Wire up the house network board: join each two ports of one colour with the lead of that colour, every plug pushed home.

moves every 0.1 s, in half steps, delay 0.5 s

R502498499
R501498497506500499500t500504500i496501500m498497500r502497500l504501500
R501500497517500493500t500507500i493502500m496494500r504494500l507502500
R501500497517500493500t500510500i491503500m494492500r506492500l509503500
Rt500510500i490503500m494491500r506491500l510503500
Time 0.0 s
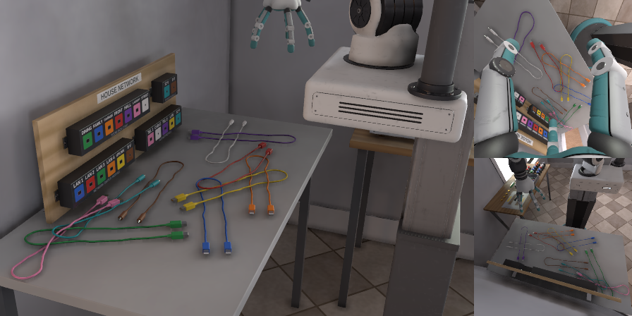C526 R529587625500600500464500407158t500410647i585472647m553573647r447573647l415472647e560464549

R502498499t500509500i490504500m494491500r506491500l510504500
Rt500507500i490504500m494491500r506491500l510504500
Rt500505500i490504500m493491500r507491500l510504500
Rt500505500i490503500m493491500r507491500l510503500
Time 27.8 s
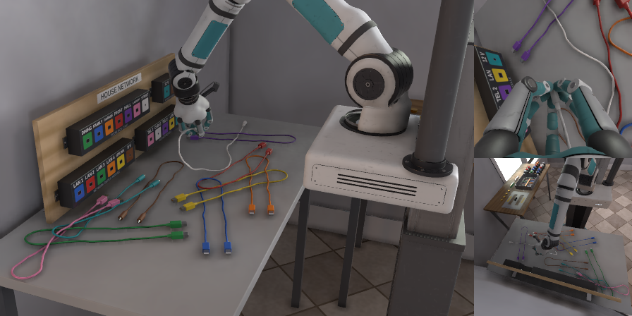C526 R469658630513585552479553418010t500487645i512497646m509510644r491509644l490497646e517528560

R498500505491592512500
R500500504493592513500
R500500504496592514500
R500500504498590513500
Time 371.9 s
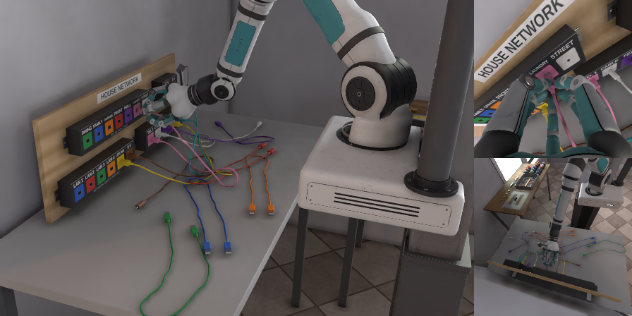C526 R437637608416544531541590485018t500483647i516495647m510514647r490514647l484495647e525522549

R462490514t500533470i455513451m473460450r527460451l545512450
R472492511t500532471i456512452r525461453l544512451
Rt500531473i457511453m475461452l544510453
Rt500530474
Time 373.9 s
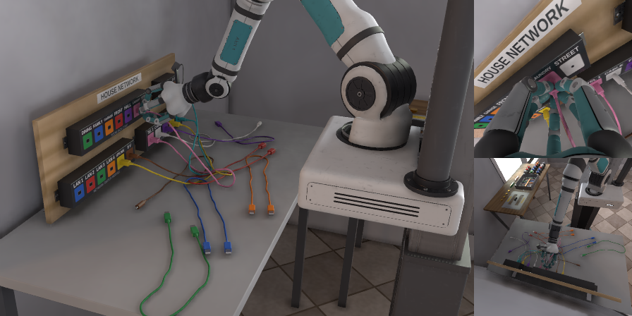C526 R434636609416544530542590485015t500488645i515498646m507515647r493515646l485498646e525522549

R556464473492494470500m501500501l500499501
R560474469491492475500
R547482465493484479500i499500500m501500500
R518492458496470480500
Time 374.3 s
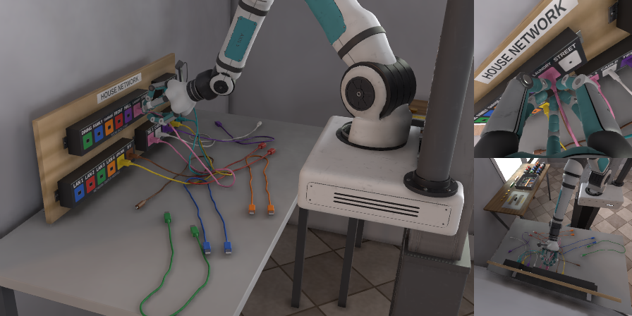C526 R439632607419552528548586482027t500479645i521494645m512518646r489518646l479494645e531515544

R497500454496460481500
R488502449498454480500
R482504439499444478500
R476504431502436474500
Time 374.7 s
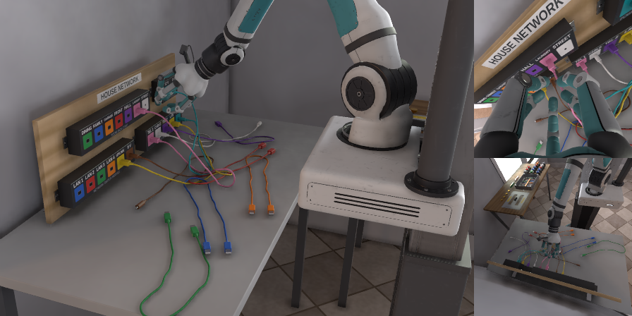C526 R451625601431569521566572480030t500477646i523493646m513519647r487518646l478493646e540506535

R474506428506432474500
R472504424509430475500
R472504422513430474500
R472506424517430477500
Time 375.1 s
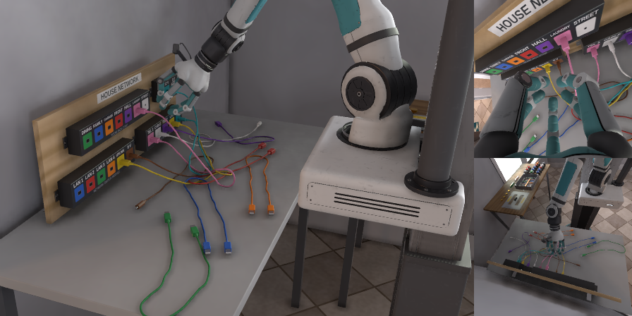C526 R450626590439579499579561502030t500477646i522493646m513519646r487518646l478493646e538507535

R471514422518430479500
R473530426518434483500
R480568443517450489500
R490602465510468494500
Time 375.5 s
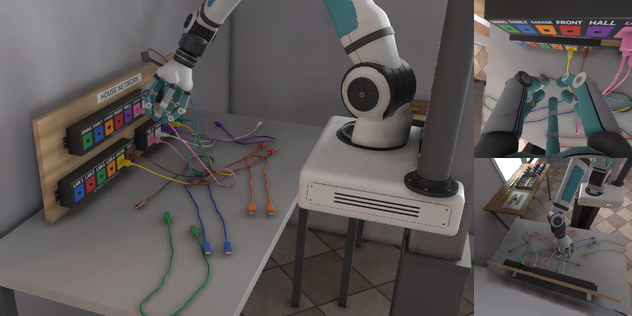C526 R445627573462590478577544546030t500477646i522493646m513519646r487518646l478493646e529510533

R496620484503486498500
R501618497
R504596503501500502500
R503570501
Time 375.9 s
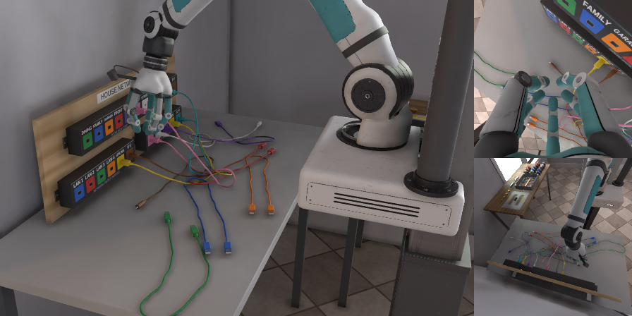C526 R439633557487597479549525583030t500477646i522493646m513519646r487518646l478493646e518515529

R503546501
R503528501
R503510501
R502502499
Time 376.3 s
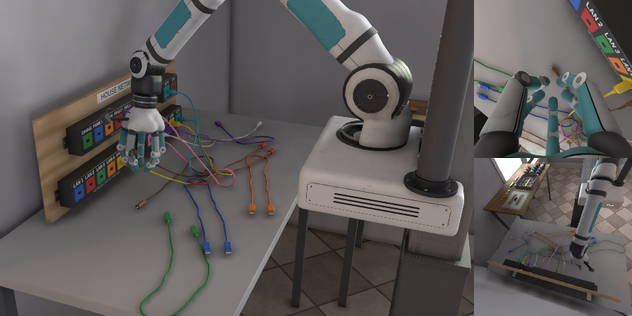C526 R438659554492598481541521589030t500477646i522493646m513519646r487518646l478493646e507527533

hold
hold
R503498501
hold
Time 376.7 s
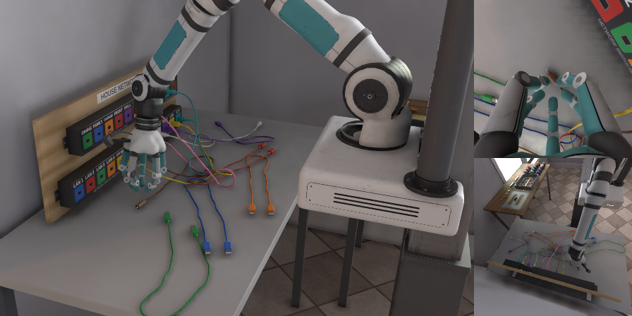C526 R438668554491598481541521589030t500477646i522493646m513519646r487518646l478493646e505531535

hold
R503500501
R501514497503500498500
R502530495507502496500
R499536489514502492500
R497532486518500492500
R496524489515500494500
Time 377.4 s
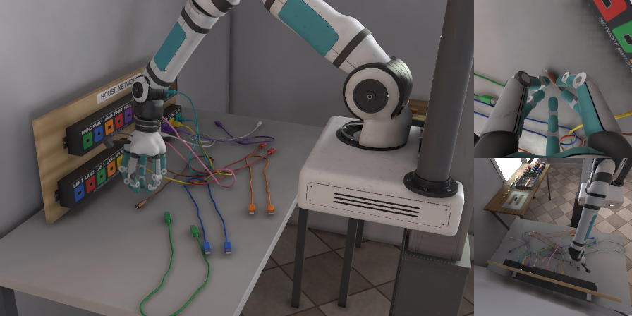C526 R438669554491598481541521589030t500477646i522493646m513519646r487518646l478493646e505531535

R499518494510500497500
R502512499
R503506501
hold
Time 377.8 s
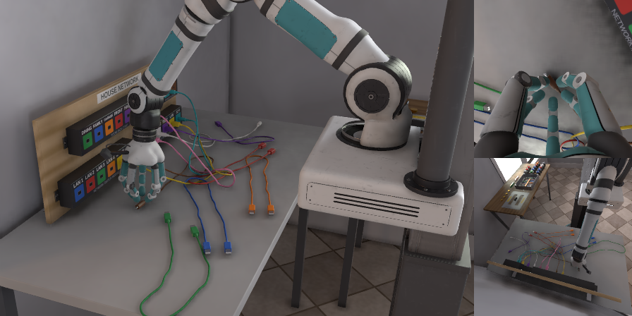C526 R438676552496599490543510590030t500477646i522493646m513519646r487518646l478493646e500535532

Rt500500501
Rm500500501
Rr500501501
hold
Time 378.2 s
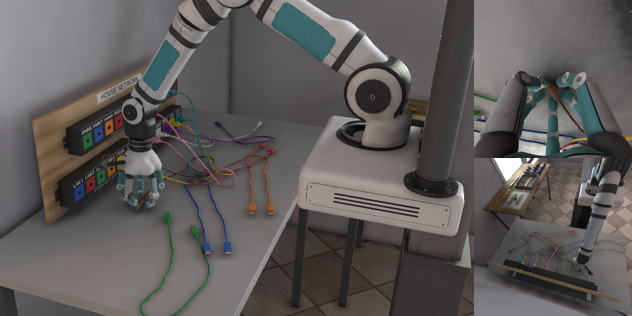C526 R437679551497600495543506590029t500477646i522493646m513519646r487518646l478493646e499537530

Rm501500501r500502501
Rt500502500m500499500r501500500
Rt500505500i496501500m498496500r503497500l504501500
R504502503t500506499m497496500
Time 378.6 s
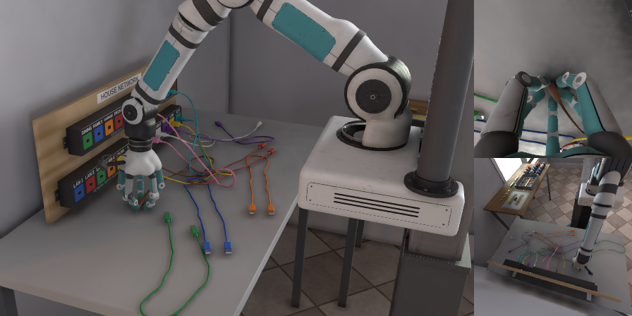C526 R437679552497600495543506590029t500477647i522493646m513518646r486518646l478493646e498537530

Rt500500499i496501500m497496500r503496500l504502500
Rt500498500i496501500m497496500r503496500l505502500
Ri496501500m500501500r500501500l505502500
Ri496501500m500501500r500501500l505501500
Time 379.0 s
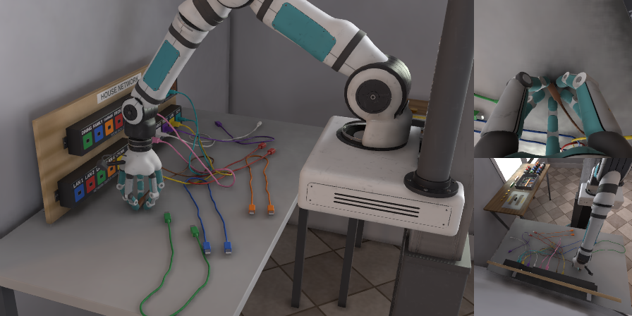C526 R437679552497600495543506590027t500479647i521493646m512518646r487517646l478493646e498537530

Ri495501500l505501500
Ri495502500l505502500
Ri500500499l505502500
Rt500501500i498501499m500499500r501500500l502501499
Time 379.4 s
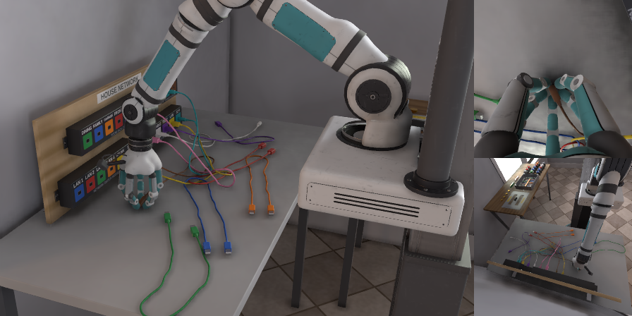C526 R437678552497600495543506590021t500479647i517495647m511514647r489514647l484495647e499537531

R503502501498500501500t500504498i495501497m497497498r503497498l504501497
R505500504485500506500t500503499i496501498m498497499r502497499l502500498
R507498508468500513500t500501500i500499499m499500500r501500500l497499499
R508496510460500518500t500499501i504498500m501502501r499502501l494498500
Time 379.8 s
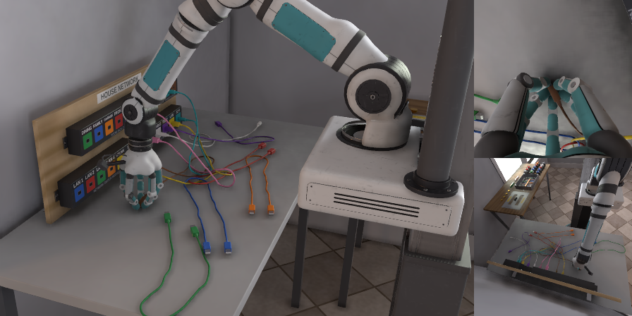C526 R437679552497600495543506590023t500479647i514496647m511515647r489515647l488496647e499537530

R508496510457500522500i505498500l493498500
R508496510457500522500m501503501r498503501
R505498509459500521500m501503501
R503498505472500516500m501503501r498503501
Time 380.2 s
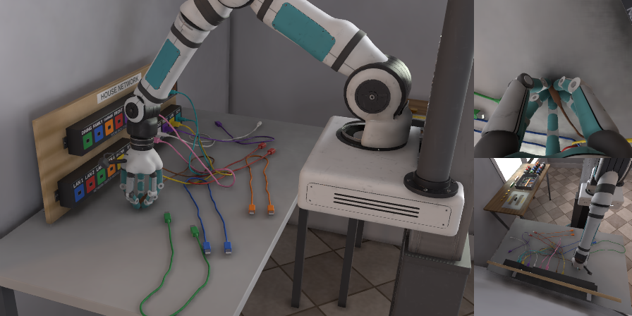C526 R438678552493598484542517589020t500481646i514496647m511513646r490514646l488496647e500537535

R501498502486500508500m501503501
Rm501503501r499503501
Rm502503501r499503501
Rt500502500i499500500m501501501r500501501l501500500
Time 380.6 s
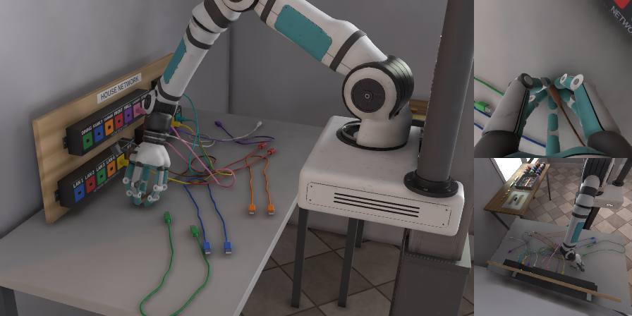C526 R438677553480587456538549579022t500480647i519494647m511515646r489515646l481494647e503542546

R503500501497500502500t500506500i496501500m498497501r503497501l505501500
R503500505491500505500i495502500r503497500
R503502505491500505500t500506499i495502500m497496500r503496500l505502500
R505504504t500500499i495502500m500501500r500500499l505502500
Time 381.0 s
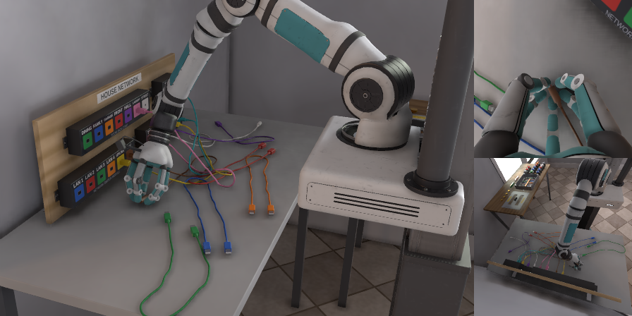C526 R438677553477584450536555576023t500480647i519494647m511516646r488516646l481494647e504544548

Ri495502500l505502500
Ri494502500m500503500r500502500l506502500
Rt500504499i496501498m497499499r503499500l504501498
Rt500512495i485505490m490489493r509489493l515504490
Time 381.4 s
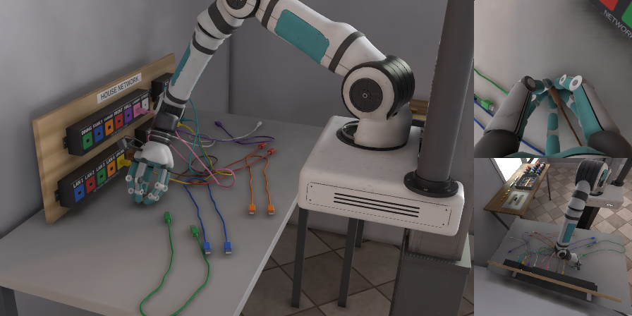C526 R438677554476581447535558573016t500484648i515495647m510513647r490513647l485495647e504546550

R502494499t500518490i475508481m484481485r515481485l525507481
R502484499503500501500t500520487i472509477m482478480r517478480l528509477
R500474500506500499500
R501468497507500496500t500517488
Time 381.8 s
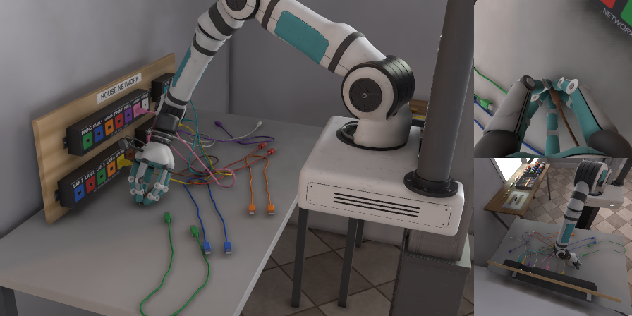C526 R439678554475581447535559573016t500484647i513496648m511512646r490512646l488497648e504546550

R501470497507500496500i473508479r516480482l526508479
R502476499505500497500
R500486500503500498500
R502494499
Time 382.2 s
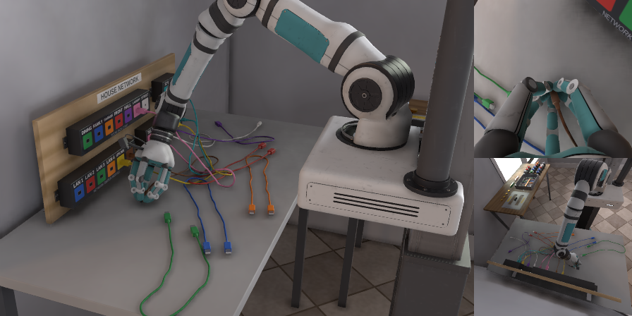C526 R439675554476582448535557574009t500488645i511497646m509509645r491509645l489497646e505543549

hold
hold
R503512501498500501500
R501526502497500502500
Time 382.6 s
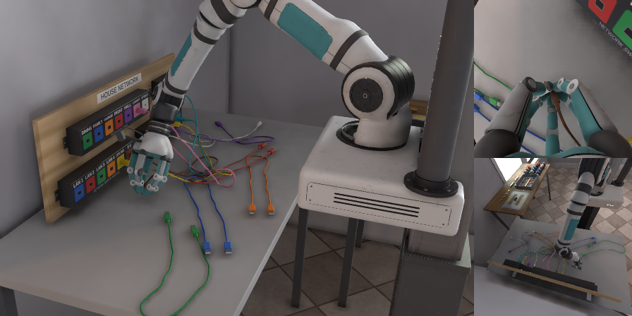C526 R439670554478585452536553577009t500488645i511497646m509509645r491509645l489497646e506539546

R501528502495500503500
R503522501
R503514498
R502508499
hold
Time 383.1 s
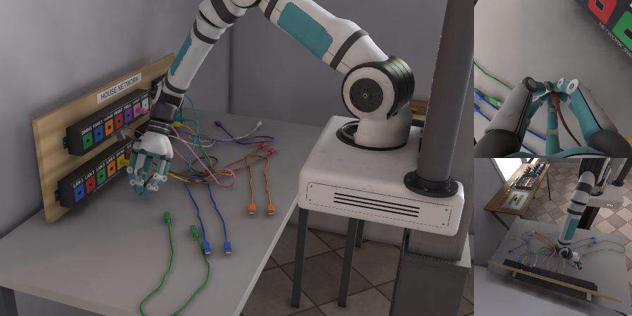C526 R439672554477584451536554576009t500488645i511497646m509509645r491509645l489497646e505541547

R503500501
hold
hold
Rt500513492i480506486m487484487r513484487l520507486
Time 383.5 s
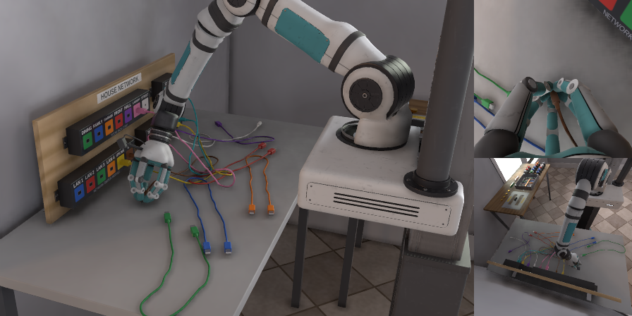C526 R439677554477583450536556575009t500488645i511497646m509509645r491509645l489497646e504544549

Rt500505498i493502496m495494496r505494496l507502496
Rt500499500i501500500m500501500r500501500l499500500
hold
Rt500500499m500501499r500500499
Rt500500499i500500499m500500499r500500499l500500499
Rt500497499i502499499m501502499r499502499l498499499
Rt500492500i508497499m504506500r496506500l491497499
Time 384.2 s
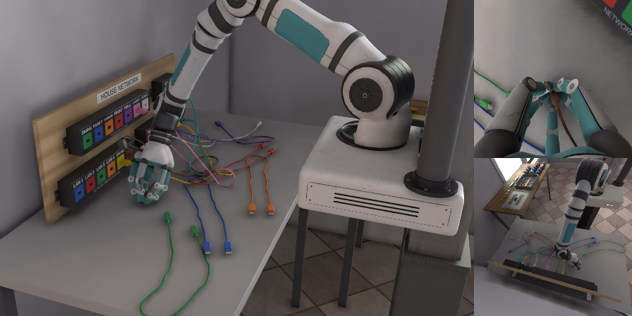C526 R439677554476583450536556575010t500487646i512496647m509510645r491510645l488497647e504544549

Rt500486501i514495500m507511501r493511501l486495500
Rt500487502i513495501m507511502r493512502l487495501
Rt500492501m505509502
R502502499498500501500m504509502r496509502
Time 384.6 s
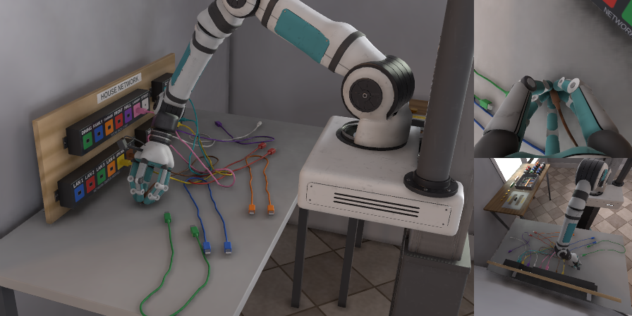C526 R439677554477583450536556575014t500486645i513496647m510512645r490512645l487496646e504544549

R502502499m504509502r496509502
R501500497m504509503r496509503
R499498494m505509503r496509503
R499498494m505509503r496509503
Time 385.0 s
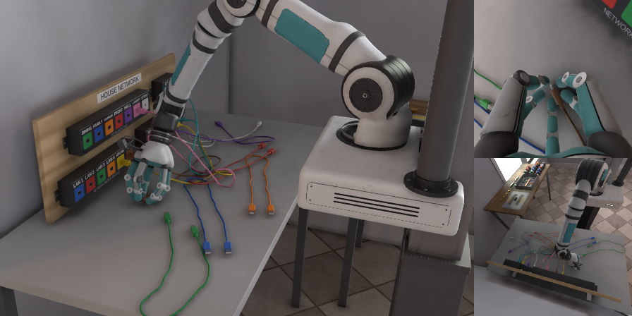C526 R439677554476583450536556575035t500472646i525492646m515518645r485519645l475492646e504544549

R500496491500500500500r495508503
R500494491m505507503
R501492493
R503484496m503503502
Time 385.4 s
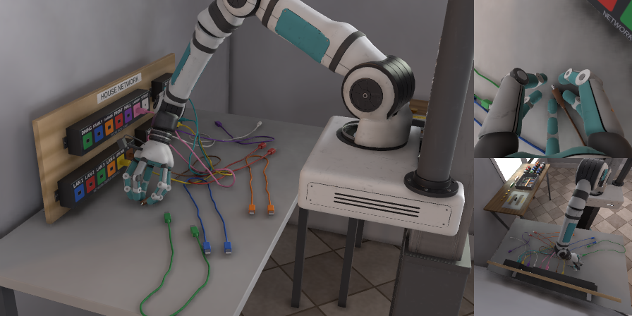C526 R438676554476583449535556575040t500471646i528491647m516522645r484522645l472491647e504544549

R503478496m502501501r498501501
R502482499m498495499r502496499
Rm496494498r504493499
Rm496494498
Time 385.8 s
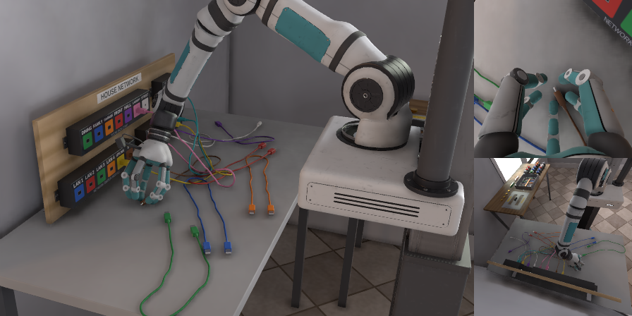C526 R438675553476583450536556575049t500471646i528491647m519528647r481528647l472491647e504543547

Rr503496499
R503496501503500498500t500501500i498501500r502498499l502501500
R507486508527500487500t500504500i495502500m497496500r503496499l505502500
R510476515549500477500m497496500r503495500
